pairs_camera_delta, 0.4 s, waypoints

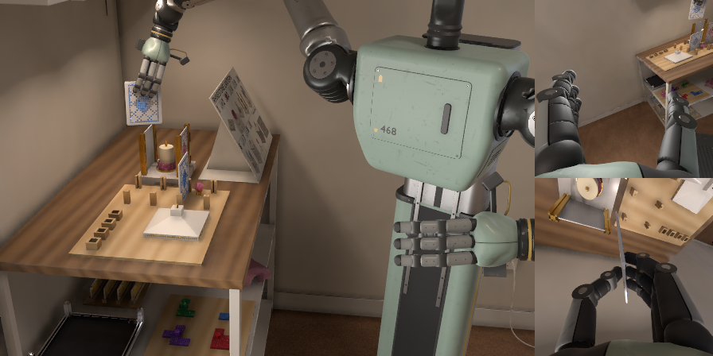R -351 -252 1603, -34 93 14, 34 26 -90, 0, tips 0 -9 145, 23 8 147, 0 8 147, -23 8 146. L 215 89 847, -94 2 34, 34 -2 94, 126, tips 0 76 145, 23 -74 147, 0 -74 147, -23 -74 147. Base. Camera 1536, 2 -92 -40

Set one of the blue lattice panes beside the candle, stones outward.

R: position x=+35 y=-3 z=+6 rotation rx=+1.9 ry=+20.0 rz=+7.3 thumb thumb_x=+0 thumb_y=+14 thumb_z=-6 index index_x=+0 index_y=-7 index_z=-3 middle middle_x=+0 middle_y=-9 middle_z=-4 ring ring_x=+0 ring_y=-5 ring_z=-2 | L: position x=+1 y=+1 z=-1 rotation rx=+0.0 ry=+0.0 rz=+0.1 | base forward=+0 left=+1 turn_left=+0.0
